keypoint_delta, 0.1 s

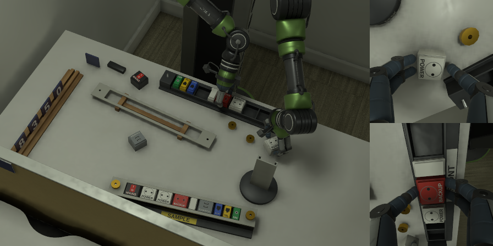R 190 1500 1080, 1 100 0, 40 0 91, 40, tips 0 -28 145, 12 29 146, -12 28 147. L 349 1507 909, 0 100 0, -43 0 90, 52, tips 0 35 145, 12 -34 146, -12 -34 146. Base. Camera 1543, 3 84 54, 100 -4 0

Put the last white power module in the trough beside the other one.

R500500500505501513494501488t500501500i500499500m500499500 L500500500504500491496500508t500495500i500505500m500504500 B500500500
